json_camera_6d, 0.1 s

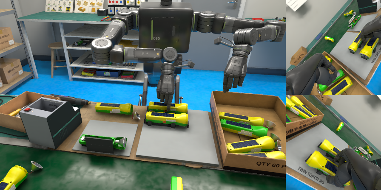R 117 46 956, 0 87 50, -15 49 -86, 30, tips 15 16 124, 15 77 125, 6 44 65, -10 43 57, -22 41 52. L 346 -23 865, 0 87 49, 51 -42 75, 0, tips 13 -40 123, 19 -50 125, 6 -44 68, -10 -41 60, -21 -40 54. Camera 1322, 1 -87 -50
{"right": {"position": [0.117, 0.046, 0.956], "rotation": [0.989, 0.074, -0.131, -0.150, 0.491, -0.858], "gripper": 0.030, "thumb": [0.015, 0.016, 0.124], "index": [0.015, 0.077, 0.125], "middle": [0.006, 0.044, 0.065], "ring": [-0.010, 0.043, 0.057], "little": [-0.022, 0.041, 0.052]}, "left": {"position": [0.346, -0.023, 0.865], "rotation": [-0.860, -0.256, 0.441, 0.510, -0.424, 0.749], "gripper": 0.000, "thumb": [0.013, -0.040, 0.123], "index": [0.019, -0.050, 0.125], "middle": [0.006, -0.044, 0.068], "ring": [-0.010, -0.041, 0.060], "little": [-0.021, -0.040, 0.054]}}

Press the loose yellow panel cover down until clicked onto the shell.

{"right": {"position": [0.117, 0.046, 0.956], "rotation": [0.989, 0.074, -0.130, -0.150, 0.491, -0.858], "gripper": 0.031, "thumb": [0.015, 0.015, 0.124], "index": [0.015, 0.078, 0.125], "middle": [0.006, 0.043, 0.072], "ring": [-0.010, 0.040, 0.062], "little": [-0.022, 0.040, 0.055]}, "left": {"position": [0.345, -0.023, 0.865], "rotation": [-0.860, -0.255, 0.441, 0.510, -0.424, 0.749], "gripper": 0.000, "thumb": [0.013, -0.043, 0.122], "index": [0.019, -0.048, 0.125], "middle": [0.006, -0.044, 0.068], "ring": [-0.010, -0.041, 0.059], "little": [-0.021, -0.040, 0.054]}}
